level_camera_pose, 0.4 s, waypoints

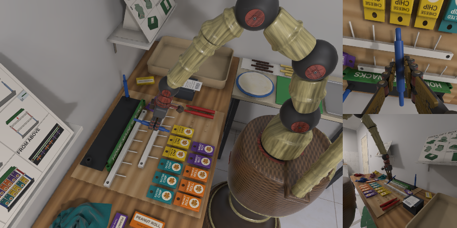R -60 921 721, -24 97 8, -12 6 -99, 19. Base. Camera 1832, 2 76 65, 100 -2 0
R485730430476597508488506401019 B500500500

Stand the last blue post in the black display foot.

R445726414449586507490503400000
